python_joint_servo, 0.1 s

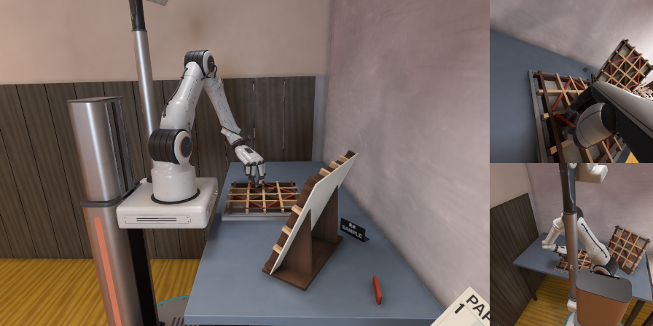R joints -72 35 109 -62 76 122, 339 395 57, 4 -5 -100, 72 -69 7, 11, tips 22 50 176, 34 82 178, 9 82 178, -15 61 79, -31 59 72. Torso joints 576. Base. Camera 355 -892 554, -5 95 -29, 100 4 -3
arm.servo_j([-1.257, 0.609, 1.897, -1.080, 1.320, 2.130])
arm.gripper.move(0.011)
arm.move_thumb(0.022, 0.050, 0.176)
arm.move_index(0.034, 0.082, 0.178)
arm.move_middle(0.009, 0.082, 0.178)
arm.move_ring(-0.015, 0.061, 0.079)
arm.move_little(-0.031, 0.059, 0.072)
torso.move(0.576)
base.move(0.000, 0.000, 0.000)

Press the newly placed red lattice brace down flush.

arm.servo_j([-1.257, 0.579, 1.903, -1.084, 1.344, 2.108])
arm.move_ring(-0.015, 0.062, 0.079)
